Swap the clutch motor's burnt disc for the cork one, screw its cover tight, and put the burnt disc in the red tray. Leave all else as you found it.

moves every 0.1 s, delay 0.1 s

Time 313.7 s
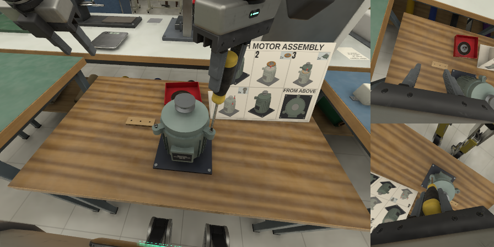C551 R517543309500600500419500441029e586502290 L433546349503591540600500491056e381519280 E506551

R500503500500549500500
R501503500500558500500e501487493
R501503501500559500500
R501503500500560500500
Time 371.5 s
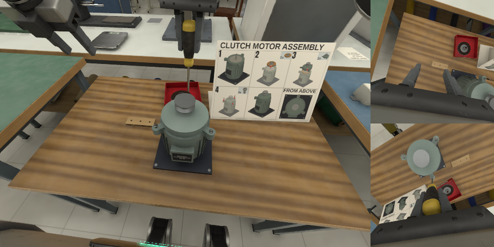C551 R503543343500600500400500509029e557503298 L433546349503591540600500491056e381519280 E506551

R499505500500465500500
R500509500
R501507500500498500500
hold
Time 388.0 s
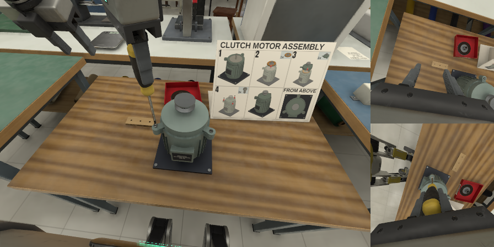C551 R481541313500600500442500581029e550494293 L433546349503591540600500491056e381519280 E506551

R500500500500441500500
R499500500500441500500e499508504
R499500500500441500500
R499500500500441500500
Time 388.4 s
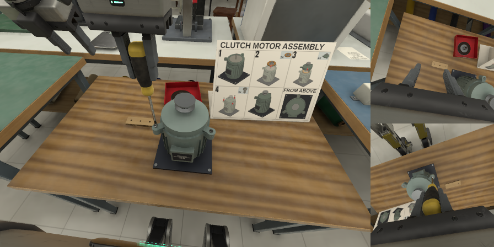C551 R481542313500600500400500496029e550500296 L433546349503591540600500491056e381519280 E506551

R500501500500446499500
R500505500500466500500
R500509500500487500500
R500507500
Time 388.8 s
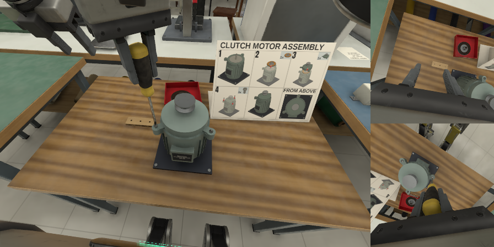C551 R480543313500600500422500438029e550503298 L433546349503591540600500491056e381519280 E506551

hold
hold
hold
R501503500500524500500
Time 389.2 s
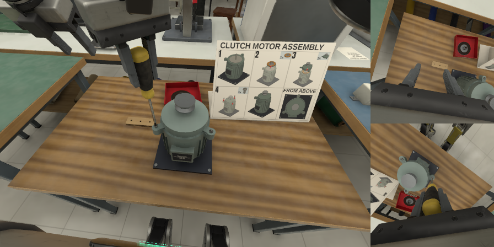C551 R480544313500600500422500437029e549504298 L433546349503591540600500491056e381519280 E506551

R501503500500549500500
R501503500500559500500
R500503500500560499500e501488495
R500503500499560499500
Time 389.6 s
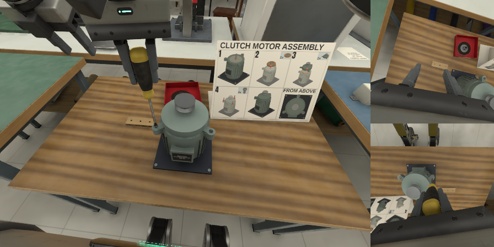C551 R481544313499600500400499499029e550501297 L433546349503591540600500491056e381519280 E506551

R501503500499560500500
R501503500500560500500
R500503500500560499500
R500503500500560499500e498486492
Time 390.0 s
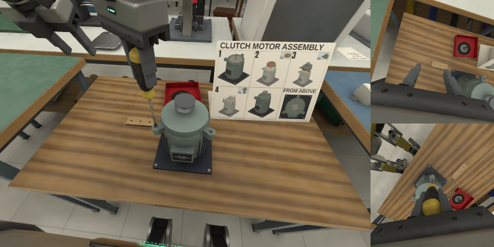C551 R481544313499600500435500576029e550497295 L433546349503591540600500491056e381519280 E506551

R500503499500559499500
R500503499500559500500
R500503499500560500500
R500503500500560500500
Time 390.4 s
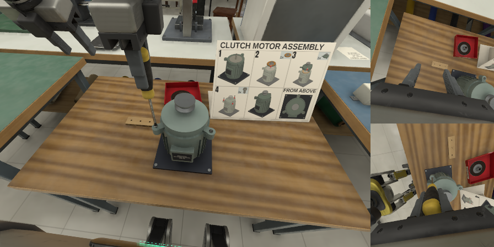C551 R481544313499600500527500596029e550490291 L433546349503591540600500491056e381519280 E506551

R500503500500560499500e495485490
R499503500500560499500
R500503500500560499500
R500503500500560500500
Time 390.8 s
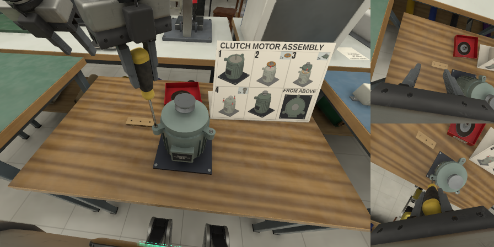C551 R480544313500600500591500541029e548484287 L433546349503591541600500491056e381519280 E506551

R500503500500560500500e492485486
R499503500500560499500
R499503500500560499500
R500503500500560500500
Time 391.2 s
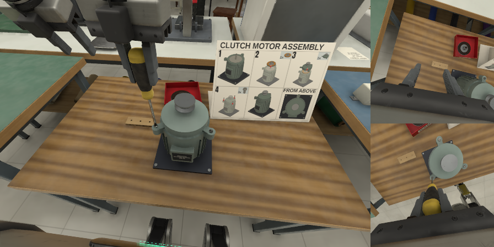C551 R480544313500600500594500467029e545479283 L433546349503591540600500491056e381519280 E506551

R500502500500556500500
R500497500500536500500
R500493500500510499500
R500493500500479500500
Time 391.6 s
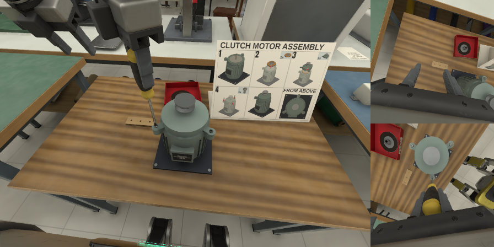C551 R480542313500600500557500418029e542474277 L433546349503591540600500491056e382519280 E506551

R500497500500454500500e507508510
R501500500500443500500
R500500500500442500500
R500500500500442500500
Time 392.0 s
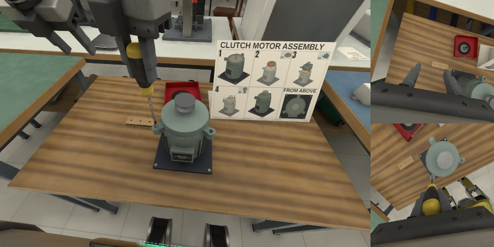C551 R481542313500600500595500470029e545477281 L433546349503591540600500491056e382519280 E506551

R500500500500442500500
R501500500500441500500e506512511
R501500500500441500500
R500500500500442500500
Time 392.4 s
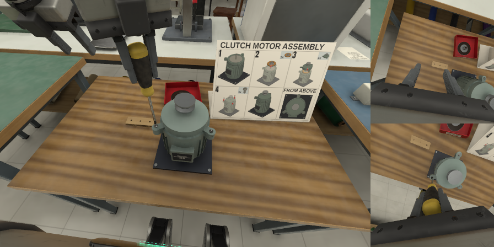C551 R481542313500600500578500562029e548485287 L433546349503591540600500491056e381519280 E506551

R500500500500442500500
R500500501500441500500
R500500500500441500500e503512508
R500500500500442500500
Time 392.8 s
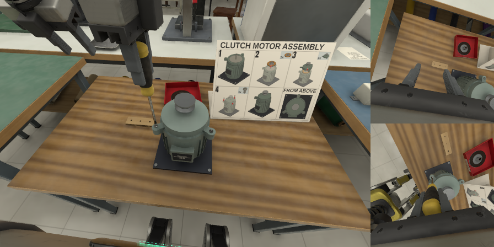C551 R481542313500600500503500600029e550491292 L433546349503591540600500491056e381519280 E506551

R500500500500442500500
R500500501499441500500
R500500501499441500500e500510505
R500500500500441500500
